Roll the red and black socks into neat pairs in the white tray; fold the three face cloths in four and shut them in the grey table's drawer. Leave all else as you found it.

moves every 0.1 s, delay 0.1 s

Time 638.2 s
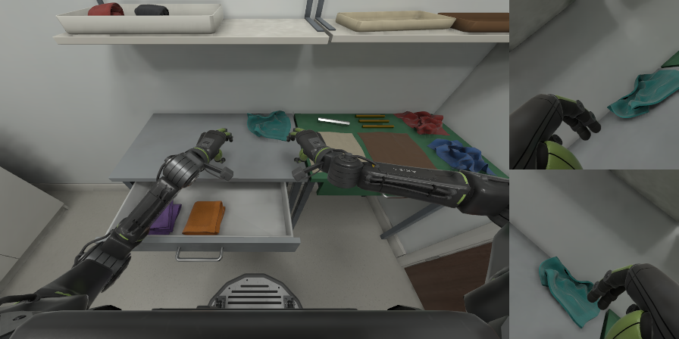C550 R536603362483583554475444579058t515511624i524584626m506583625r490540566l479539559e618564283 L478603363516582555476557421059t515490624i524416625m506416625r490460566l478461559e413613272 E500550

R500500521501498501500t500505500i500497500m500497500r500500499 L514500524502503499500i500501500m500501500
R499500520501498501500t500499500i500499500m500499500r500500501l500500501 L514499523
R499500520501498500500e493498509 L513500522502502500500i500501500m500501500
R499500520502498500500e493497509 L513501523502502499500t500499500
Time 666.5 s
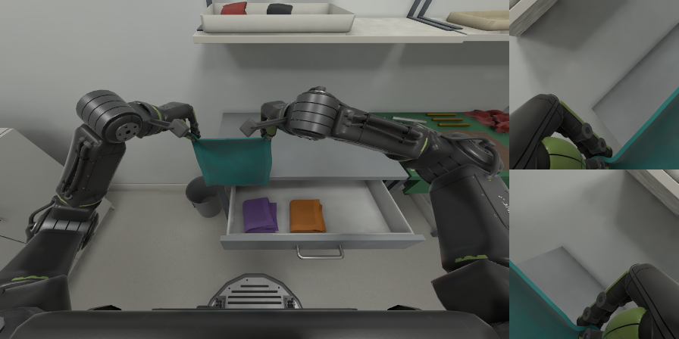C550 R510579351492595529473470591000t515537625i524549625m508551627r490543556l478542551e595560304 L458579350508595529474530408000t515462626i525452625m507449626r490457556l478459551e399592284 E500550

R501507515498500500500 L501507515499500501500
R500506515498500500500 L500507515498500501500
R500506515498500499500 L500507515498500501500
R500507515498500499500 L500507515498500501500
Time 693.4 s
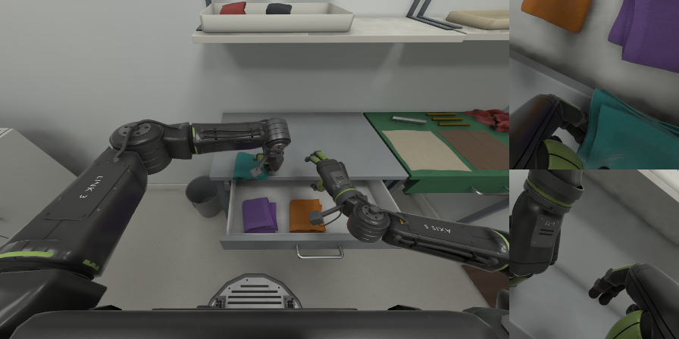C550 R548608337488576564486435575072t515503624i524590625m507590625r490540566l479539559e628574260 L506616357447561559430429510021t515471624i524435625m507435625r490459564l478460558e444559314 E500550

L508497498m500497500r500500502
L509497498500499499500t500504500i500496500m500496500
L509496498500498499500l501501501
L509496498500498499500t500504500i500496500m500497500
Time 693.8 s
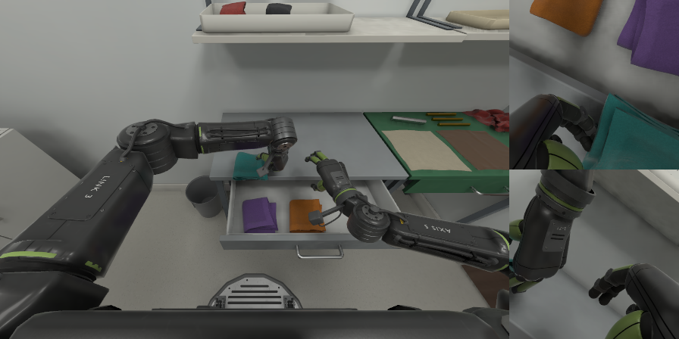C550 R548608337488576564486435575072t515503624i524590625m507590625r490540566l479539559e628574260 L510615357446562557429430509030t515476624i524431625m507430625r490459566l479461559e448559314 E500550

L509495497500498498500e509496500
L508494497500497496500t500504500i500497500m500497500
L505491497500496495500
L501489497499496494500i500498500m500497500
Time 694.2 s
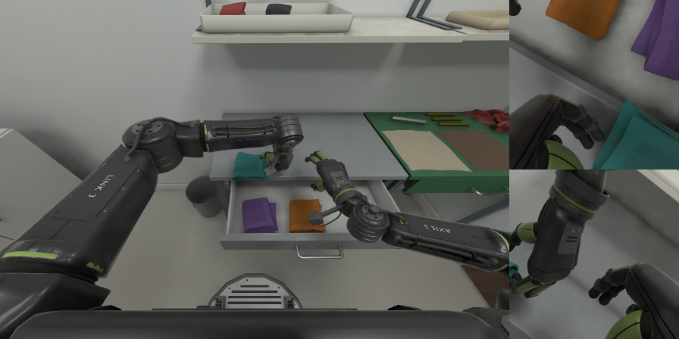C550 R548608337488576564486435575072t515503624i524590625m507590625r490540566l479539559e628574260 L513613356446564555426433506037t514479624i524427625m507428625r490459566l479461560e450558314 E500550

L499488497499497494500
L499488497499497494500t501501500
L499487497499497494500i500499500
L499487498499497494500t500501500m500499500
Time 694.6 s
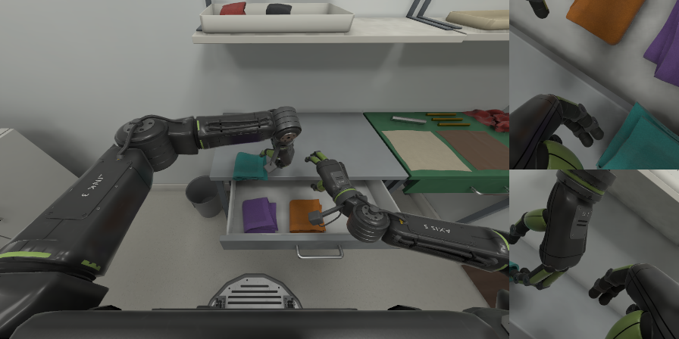C550 R548608337488576564486435575072t515503624i524590625m507590625r490540566l479539559e628574260 L514609355450570551420440503039t515480624i524426625m507426625r490459566l479461560e447557314 E500550

L498488498499497494500t500501500
L498488497499497494500t500501500i500499500
L499488497499497494500t500501500
L499488498499497495500
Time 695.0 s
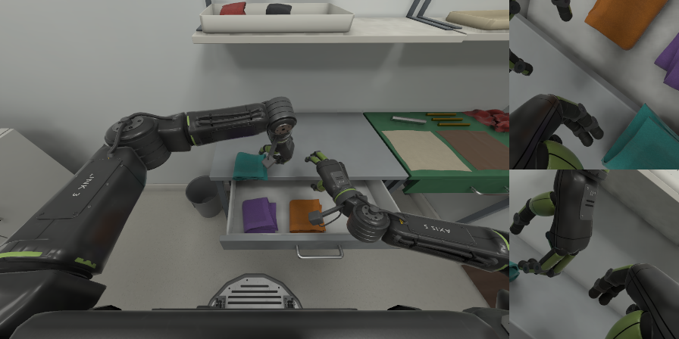C550 R548608337488576564486435575072t515503624i524590625m507590625r490540566l479539559e628574260 L514604354454575548415448501041t515481624i524425625m507425625r490459566l479461560e443556314 E500550

L499492498
L499497499500500499500
hold
hold
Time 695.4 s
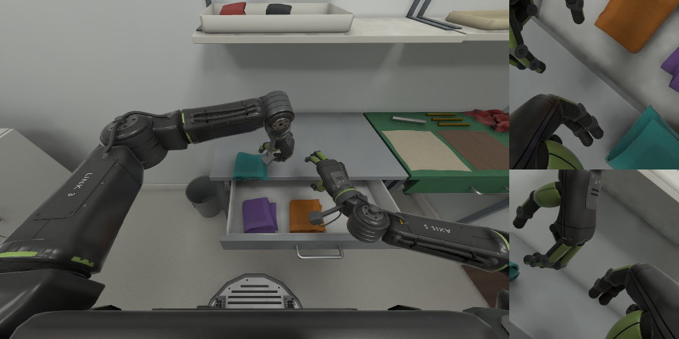C550 R548608337488576564486435575072t515503624i524590625m507590625r490540566l479539559e628574260 L514602354456577547413450500042t515481624i524425625m507425625r490459566l479461560e442556314 E500550

hold
hold
L498499499
hold
L498499499
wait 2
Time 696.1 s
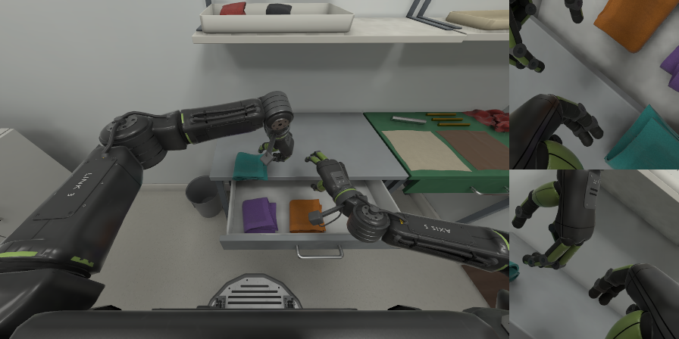C550 R548608337488576564486435575072t515503624i524590625m507590625r490540566l479539559e628574260 L513602354456577547413450500042t515481624i524425625m507425625r490459566l479461560e442556314 E500550

hold
L494495500500499493500t500501500i500499500m500499500
L488491500500498487500t500502500i500498500m500498500
L482490501500498484500
L481491500499497484500t500502500i500498500m500498500
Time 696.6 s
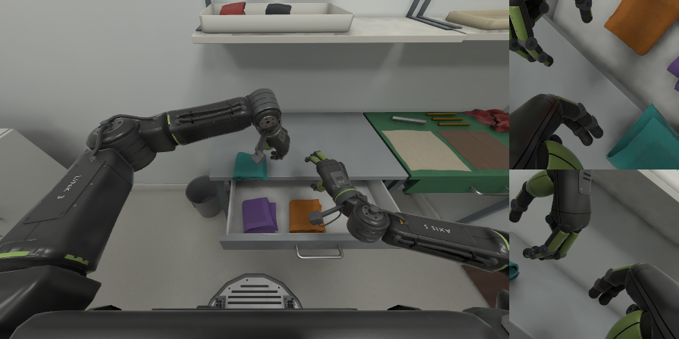C550 R548608337488576564486435575072t515503624i524590625m507590625r490540566l479539559e628574260 L509600354469584546406467498045t515483624i524423625m507423625r490459566l479461560e432558313 E500550

L479492500499496485500t500502500e463508490
L479493500499496485500t500502500i500498500m500498500e464509488
L478495500499495485500t500502500e465511486
L478497499498494486500t500502500i500498500m500498500
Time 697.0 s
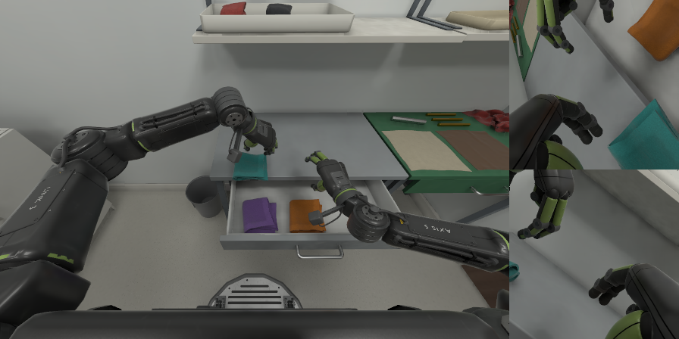C550 R548608337488576563486435575072t515503624i524590625m507590625r490540566l479539559e628574260 L502598354484589543401486492048t515485624i524421625m507421626r490459566l479461560e416562308 E500550

L478497499498493487500
L478497499498492488500t500502500i500498500m500498500
R494499499 L478497499497490489500i500499500
R488499499500501500500 L478498499497490489500t500502500i500498500
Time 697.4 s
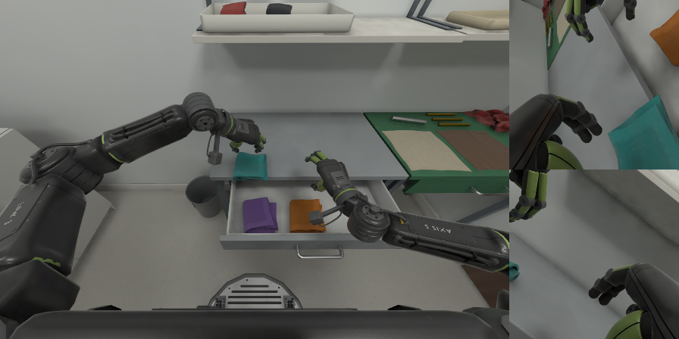C549 R547608337488576564486435575072t515503624i524590625m507590625r490540566l479539559e628575260 L493597354495592538402503480052t515487624i524420625m507419626r490459566l479461560e404567301 E500550

R484500500 L478498498498490489500i500499500
R484500500500501500500 L478498498498489490500t500502500i500498500m500499500
R485500499501501500500 L479498498498489490500i500499500
R485500499501501500500 L479499498498489490500t500502500i500498500m500498500
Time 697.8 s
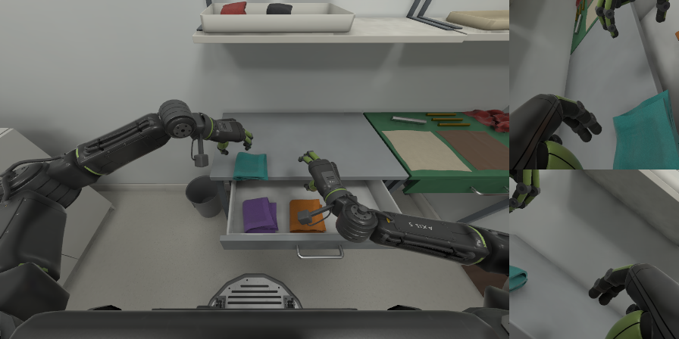C550 R541608337489576564488435575072t515503624i524590625m507590625r490540566l479539559e623581266 L484596353504593535408518465055t515488624i524418625m507418626r490459566l479461560e395570293 E500550

R485500499 L478499498498489491500
R486499500501501500500 L479499498499489491500t500502500i500498500m499498500
R486500500501502500500 L480499497499489492500
R485500499 L480499496499489492500t501502500i500498500m500498500
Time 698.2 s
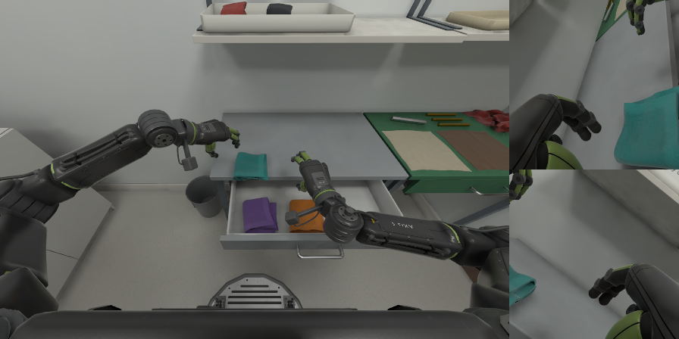C549 R534608337490575565489434575072t515503624i524590625m507590625r490540566l479539559e618587271 L474596353512593534420530448059t514490624i524416625m506416625r490459566l479461560e387572284 E500550

R485500499 L480500496500489492500
R486500500501501500500 L480500495500489493500t500502500i500498500m500498500
R486501500e486509512 L480500494500488493500
R486501499 L480499494500488493500t500502500i500498500m500498500
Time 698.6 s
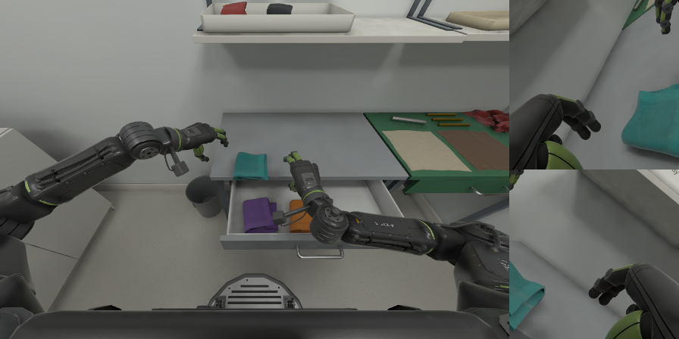C549 R529609337491575566490434574072t515503624i524590625m507590625r490540566l479539559e612591276 L467597351516592537433537436063t515492624i524414625m506415625r490459566l479461560e381573275 E500550

R486500500501501500500 L481500494500488493500
R486500500 L482500494501487493500t500502500i500498500m500498500
R486501500 L482501493501487494500m500498500
R486501500501501500500 L481501492500487494500t500503500i500498500m500497500
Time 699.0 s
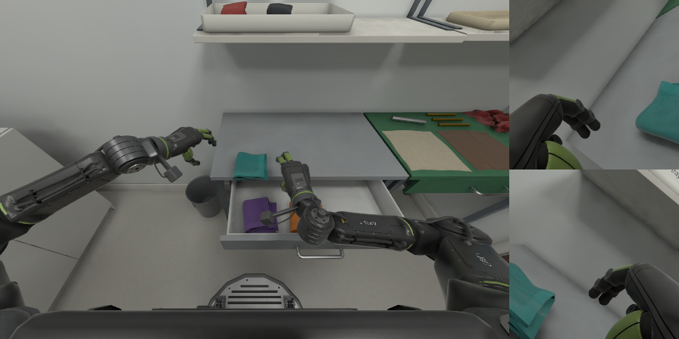C549 R522609338492574566491433574072t515503624i524590625m507590625r490540566l479539559e606596280 L459597349518590540450544425066t515494624i524412625m506413625r490459566l479461560e377574266 E500550

R486502501 L481501492500486494500t500502500
R486502501 L483501493500487495500
R487502500e486505507 L490500495500492497500
R487502500501501501500e486505507
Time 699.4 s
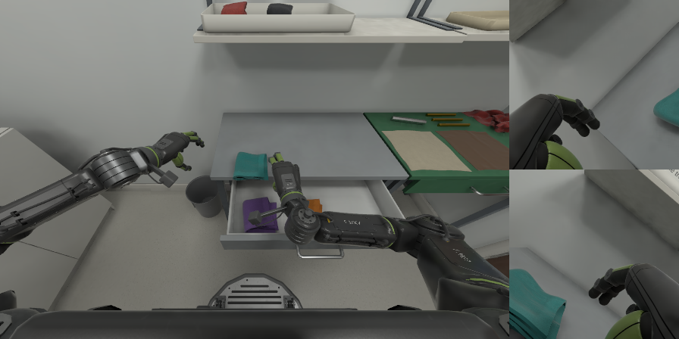C549 R516611338492574567491433573072t515503624i524590625m507590625r490540566l479539559e599599283 L451598346517588544467547418070t515495624i524411625m506410625r490459566l479461560e374573259 E500550

R487502501
R487504502501500500500
R488504502
R488505502502500500500
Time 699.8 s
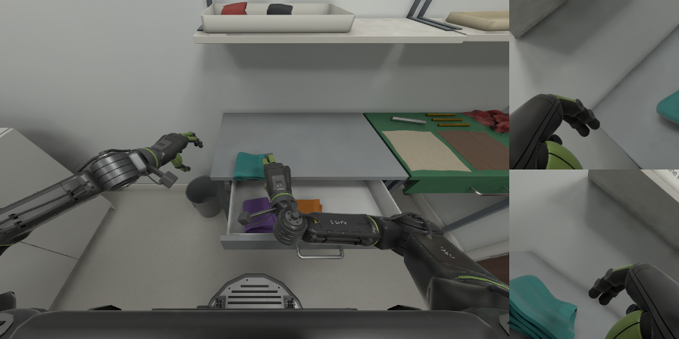C549 R510613339493573568492431572072t515503624i524590625m507590625r490540566l479539559e593602285 L451598346517588543467547418070t515495624i524411625m506410625r490459566l479461560e374573259 E500550

R488505502
R488506502t500499500i500501500
R489506502501500501500
R490507503502500501500
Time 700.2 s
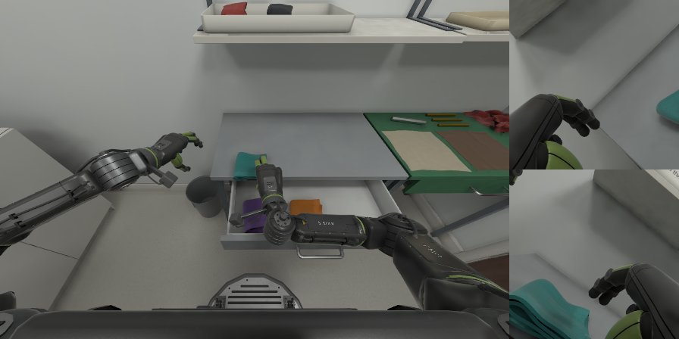C549 R505615340492572569492430571073t515503624i524591625m507590625r490540566l479539559e588605285 L452598346517588543467547418070t515495624i524411625m506410625r490459566l479461560e374573259 E500550

R490507504
R491508504501500500500e491501504
R492508505502500500500
R495508507
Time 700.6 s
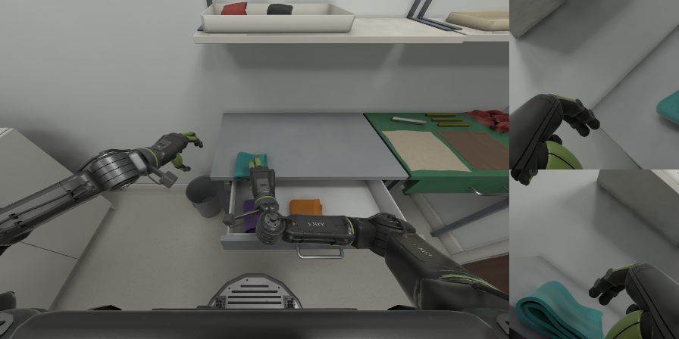C549 R501619343493570571492428569073t515503624i524591625m507590625r490540566l479539559e584606286 L452598346517588543467547418070t515495624i524411625m506410625r490459566l479461560e374573259 E500550

R496509508502499501500
R497508509503499501500
R499507511
R500504512501500500500t500501500i500499500
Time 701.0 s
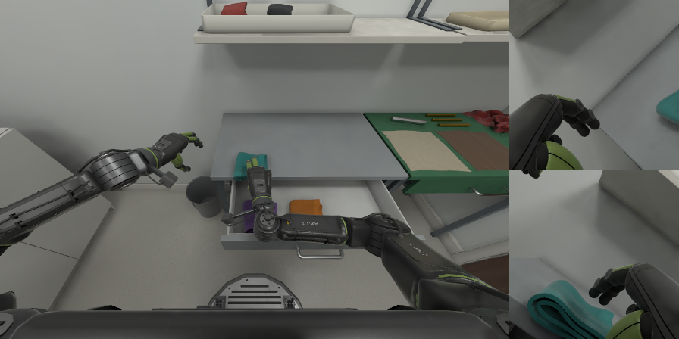C549 R499623347491568573492426567073t515503624i524591625m507590625r490540566l479539559e582607286 L452598346517588543467547418070t515495624i524411625m506410625r490459566l479461560e374573259 E500550

R500501513
R501499513501500500500
R501498508
hold
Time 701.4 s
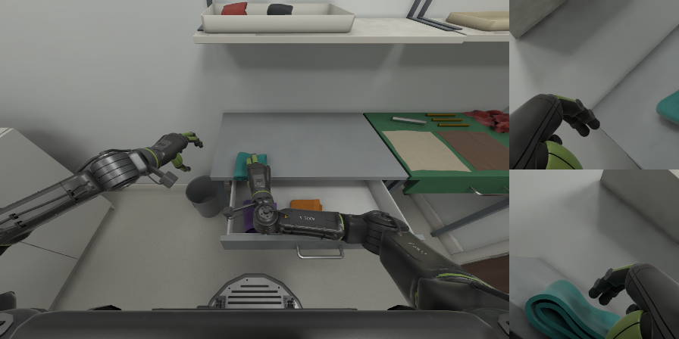C549 R499624352492567574492426566072t515503624i524590625m507590625r490540566l479539559e581606287 L452598346517588543467547418070t515495624i524411625m506410625r490459566l479461560e375573259 E500550

hold
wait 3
R501500498 L503498500
hold
L502499499
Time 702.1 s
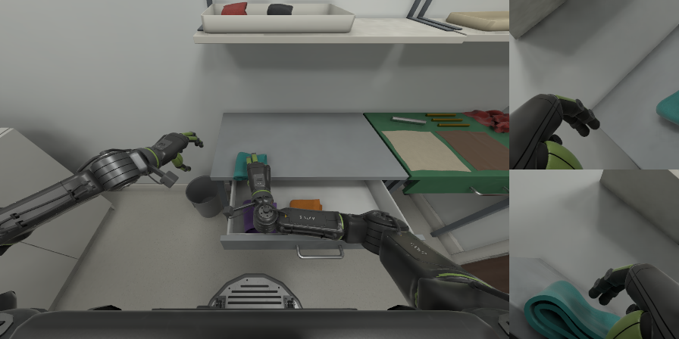C549 R499624352492567574492426566072t515503624i524590625m507590625r490540566l479539559e581606287 L452598347517588543467547418070t515495624i524411625m506410625r490459566l479461560e375574259 E500550

hold
hold
R501503499
R501507498
R500508497e499501500
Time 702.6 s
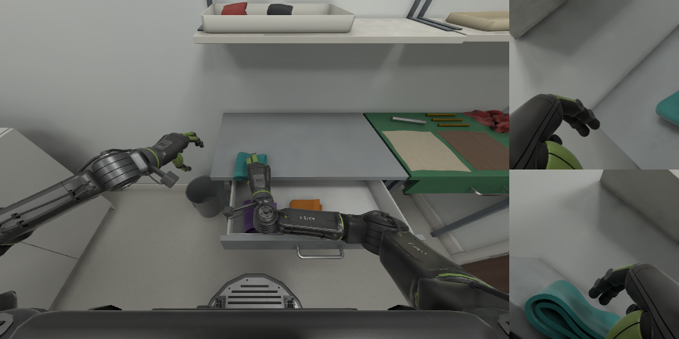C549 R499625352492567574492426566072t515503624i524590625m507590625r490540566l479539559e581607287 L452598346517588543467547418070t515495624i524411625m506410625r490459566l479461560e375574259 E500550

R500506498
R500505499
R500504498
R501503498
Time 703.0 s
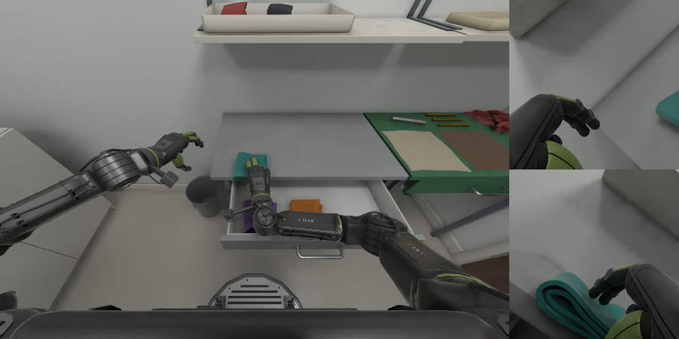C549 R499628351492567574492426566072t515503624i524590625m507590625r490540566l479539559e581607286 L452598346517588543467547418070t515495624i524411625m506410625r490459566l479461560e375574259 E500550

R501502499
hold
R501500499
R501500498
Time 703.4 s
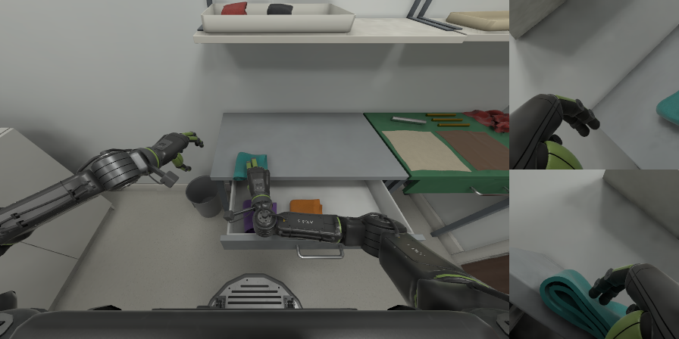C549 R499629351492567574492426566072t515503624i524590625m507590625r490540566l479539559e581607286 L452598346517588543467547418070t515495624i524411625m506410625r490459566l479461560e375574259 E500550

hold
R501500497
R501500496
R501499495
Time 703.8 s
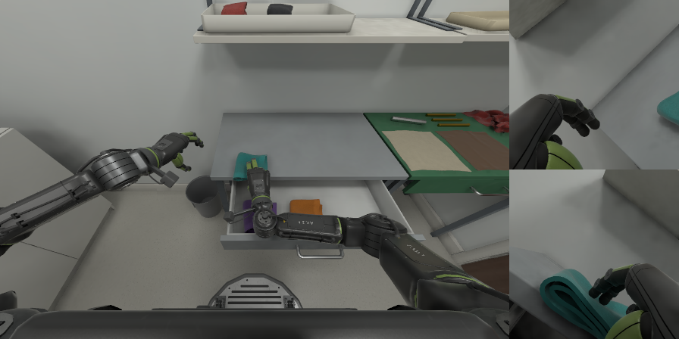C549 R499629350492567574492426566072t515503624i524590625m507591625r490540566l479539559e581608286 L452598346517588543467547418070t515495624i524411625m506410625r490459566l479461560e375574259 E500550

R501499494
R500499493
R500499493
hold
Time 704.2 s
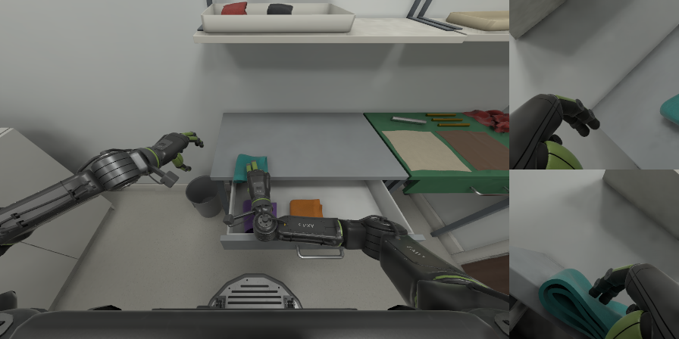C549 R499629348492567574492426566072t515503624i524590625m507591625r490540566l479539559e581609285 L452598346517588543467547418070t515495624i524411625m506410625r490459566l479461560e375574259 E500550

R501499498
hold
hold
R501495501
R501490502
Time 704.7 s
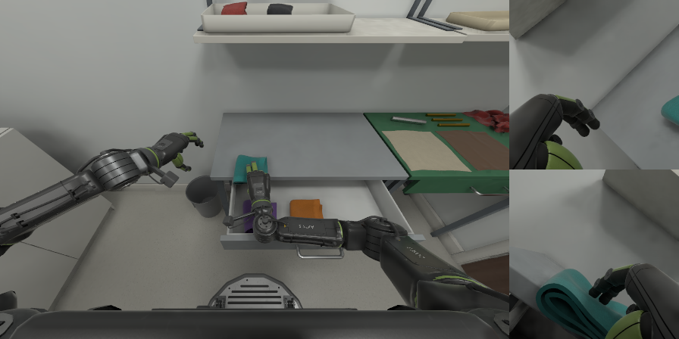C549 R499628348492567574492426566072t515503624i524590625m507591625r490540566l479539559e581609285 L452598346517588543467547418070t515495624i524411625m506410625r490459566l479461560e375574259 E500550

R500489505
R500492507t500502500i500499500m500499500
R500493507t500501500
R500493506e499495506
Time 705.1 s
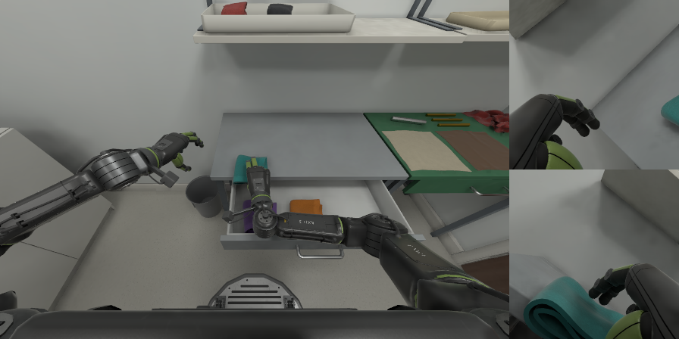C549 R499625350492567574492426566071t515504624i524590625m507590625r490540566l479539559e581607286 L452598346517588543467547418070t515495624i524411625m506410625r490459566l479461560e375574259 E500550

R501494503t500505500i500497500m500497500r500500499e499496505
R501495499i500495500m500495500r499500500e500498502
R501496498t500501500i500499500m500499500r500500501
R501496498t500505500i500497500m500497500r500500499
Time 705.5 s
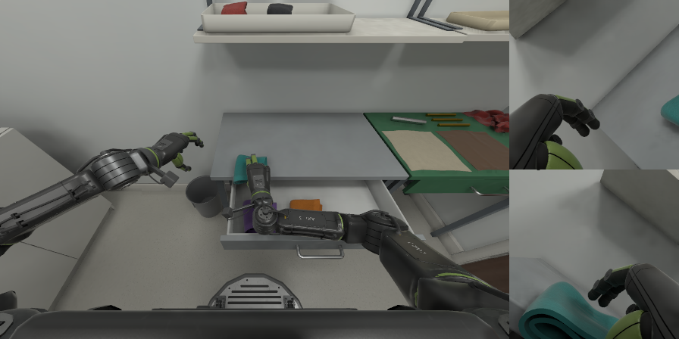C549 R498623351492567574492426566063t515508624i524586625m507587625r490540566l479539559e581606288 L452598346517588543467547418070t515495624i524411625m506410625r490459566l479461560e375574259 E500550

R501496498t500503500i500496500m500496500r501500500
R501496497t500504500i500497500m500498500r500500499
R501496497t500504500i500495500m500496500r500500501
R501496498t500503500i500498500m500499500r499500500
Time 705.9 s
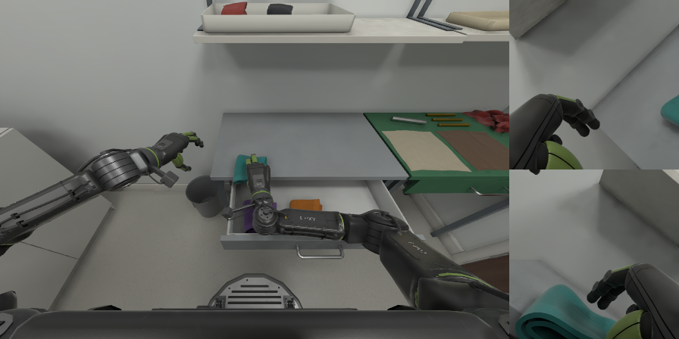C549 R499622350492567574492426566057t515512624i524583625m507584625r490540566l479539559e581606288 L452598346517588543467547418070t515495624i524411625m506410625r490459566l479461560e375574259 E500550

R501497498t500507500i500496500m500496500r500500498l500500499
R501497498t500504500i500495500m500495500r500501500l500500501
R501498497t500504500i500495500r500500501
R501497497t500503500i500495500m500495500r500500501l500500501
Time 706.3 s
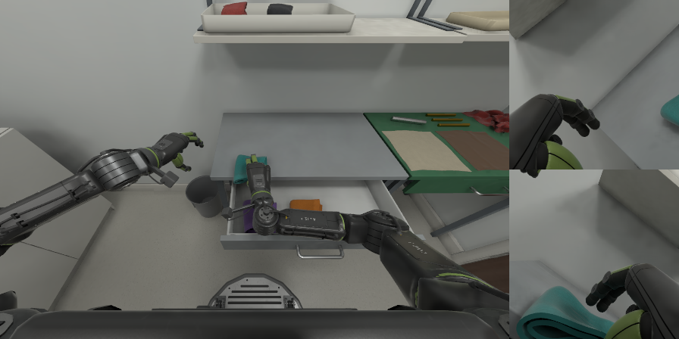C549 R499621349492567574492426566046t515517624i524577625m507579625r490540566l479539560e581606288 L452598346517588543467547418070t515495624i524411625m506410625r490459566l479461560e375574259 E500550

R501497497t500504500i500496500m500495500
R501498497i500495500m500495500
R501498497t500504500m500495500
Rt500502500i500499500m500499500
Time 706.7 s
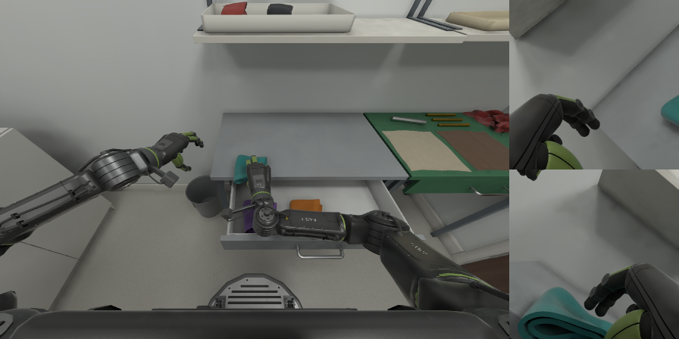C549 R499620348492567574492426566036t515521624i524571625m507573625r490540566l478539560e582606287 L452598346517588543467547418070t515495624i524411625m506410625r490459566l479461560e375574259 E500550

R501498498t500507499i500497500m500497500r500500498l501500498
R502498498t499504500i500495500m500495500r500500499l501500500
Rt499504500r500500501
R501498499t500499500i500499500m499500500r500500501l500500501
